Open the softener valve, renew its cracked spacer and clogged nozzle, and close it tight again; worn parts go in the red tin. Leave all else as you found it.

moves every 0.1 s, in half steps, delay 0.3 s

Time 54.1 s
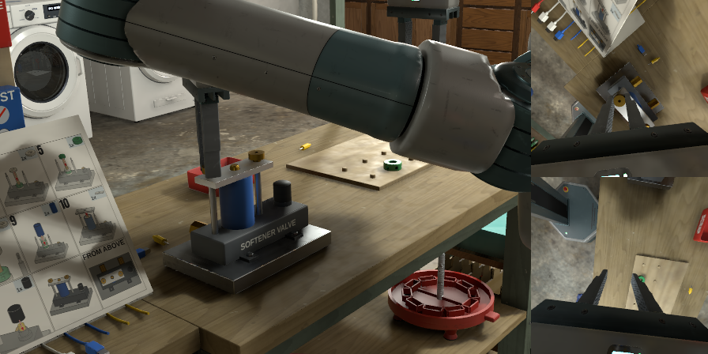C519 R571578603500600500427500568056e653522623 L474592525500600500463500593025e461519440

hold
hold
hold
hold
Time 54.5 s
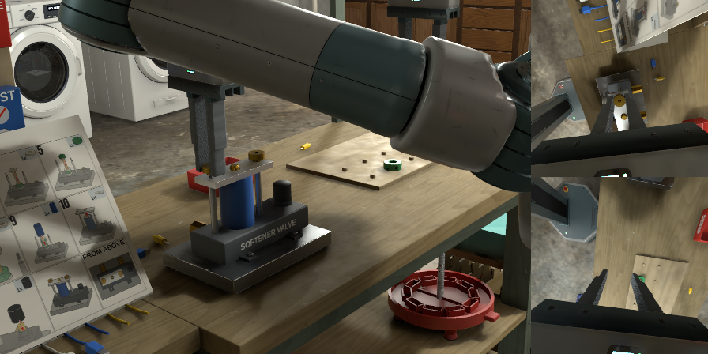C519 R571578603500600500427500568056e653522623 L474592525500600500432500573025e462516440

L501476496500522500500
L503456494500546500500
L509440483500578500500
L520442469500602500500
L537464446500618500500
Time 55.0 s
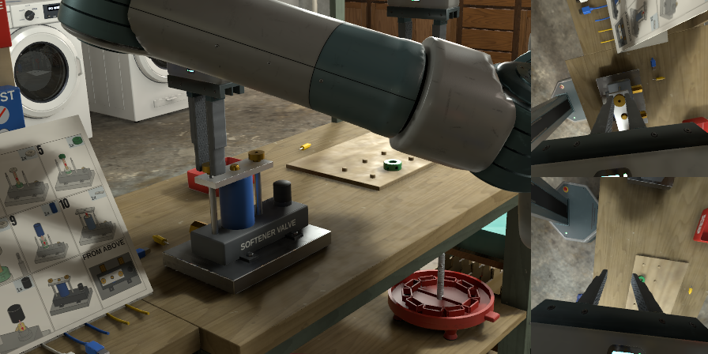C519 R571578603500600500427500568056e653522623 L474591524500600500435500576025e462516440

L549492426500626500500e492518444
L552524418500628500500e488534437
L549548422500630500500e486544444
L543572433498630500500e483558458
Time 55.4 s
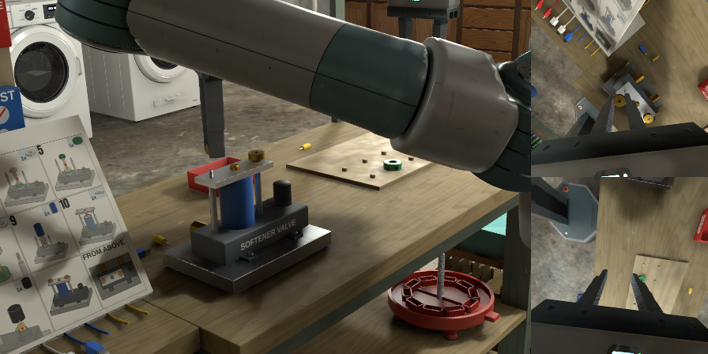C519 R571578603500600500427500568056e653522623 L478583520500600500483500598025e462515437

L537590444498630500500e482568466
L534600449498628500500e483570470
L531606453500628498500e485574471
L531606453500630498500e488570475
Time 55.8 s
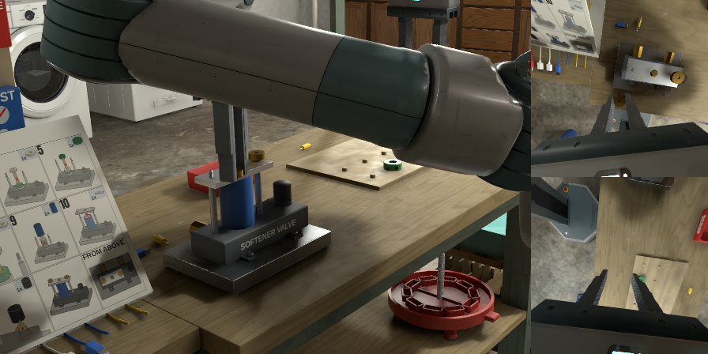C519 R571578603500600500427500568056e653522623 L485591508499600500550500587025e460521427

L531608453500630500500e490568478
L531608455500630500500e492566480
L529608457500628500500e494566480
L523604466500624498500e495562485
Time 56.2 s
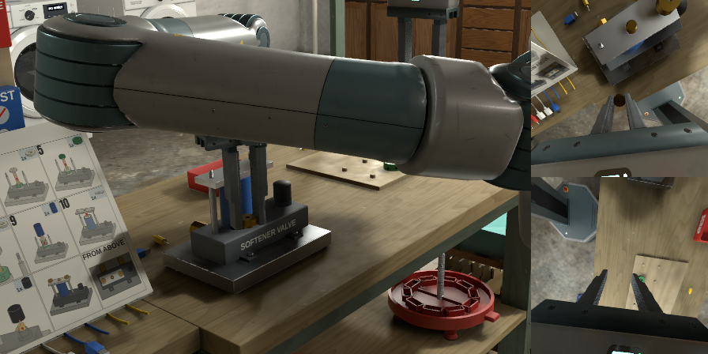C519 R571578603500600500427500568056e653522623 L489607501500600500594500535025e458532423

L517598477500614500500e495560495
L508580487502584500500e498546502
L505558493502552500500
L503532496500526500500
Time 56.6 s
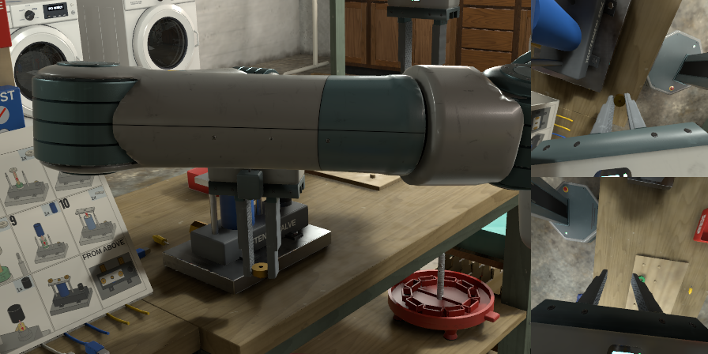C519 R571578603500600500427500568056e653522623 L493624495500600500595500468025e456542420

hold
L502504498500504500500
L502500498500502500518
hold
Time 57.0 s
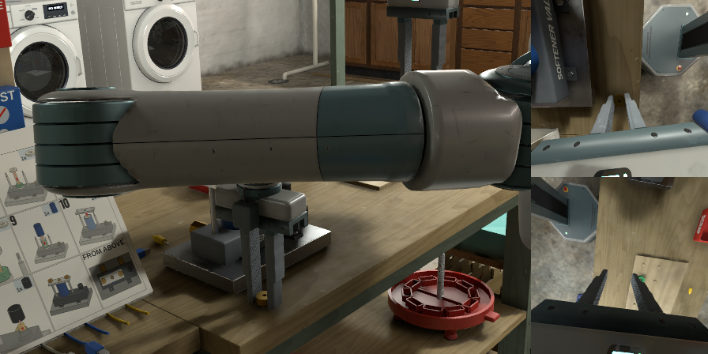C519 R571578603500600500427500568056e653522623 L493633494500600500581500441025e456548419

hold
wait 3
L502478500500516500500
L502454500500538500500
L500420508502568500500
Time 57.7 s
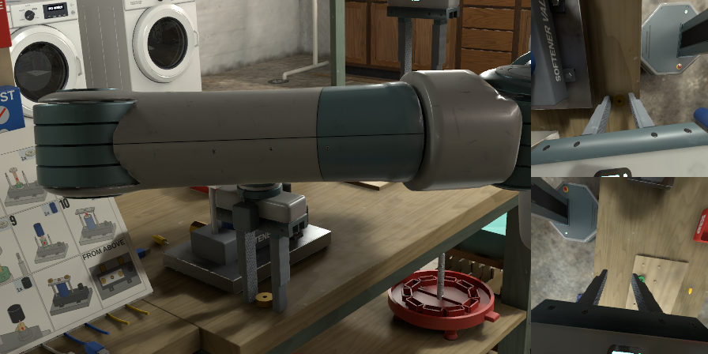C519 R571578603500600500427500568056e653522623 L494634494500600500580500440043e456548420

L501394516502594500503e505440507
L500380533500612500500e504432523
L499374549500620500500e504432542
L498378563500622500500e505436558
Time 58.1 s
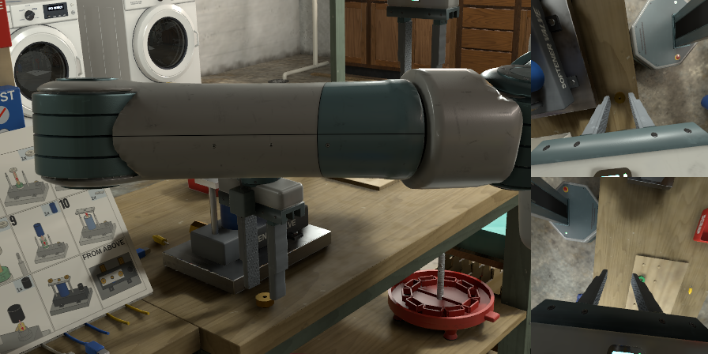C519 R571578603500600500427500568056e653522623 L494627494500600500565500424044e456545419

L498378573500624500500e506440566
L500380577500624500500e508444575
L499384579500624500500e509450579
L498392585500624500500e510460585
